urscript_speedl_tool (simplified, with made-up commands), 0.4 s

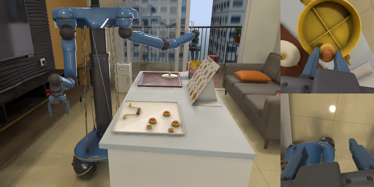R -530 573 1236, 1 100 -5, -98 0 -18, 94. L 503 351 1935, 5 100 0, 61 -3 -79, 35. Base. Camera 1361, 0 34 94, 100 1 0

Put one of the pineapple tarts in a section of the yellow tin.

right: speedl(in_tool([0.000, 0.000, 0.000, 0.00, 0.00, 0.00]), a=5)
right: rq_move(0)
left: speedl(in_tool([0.000, -0.001, 0.015, 0.05, -0.09, 0.01]), a=5)
left: rq_move(165)
set_base([0.000, 0.000, 0.000])
